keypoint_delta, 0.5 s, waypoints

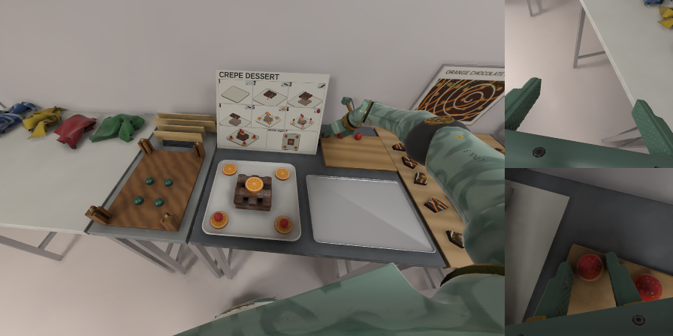R 337 517 633, -23 84 50, 90 0 43, 38. L -668 176 -62, -63 65 43, 57 1 82, 102. Base. Head -15 50. Camera 548, 0 77 64, 100 0 0

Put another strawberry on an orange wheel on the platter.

R500501500507499503493499497 L500500500 B500500500
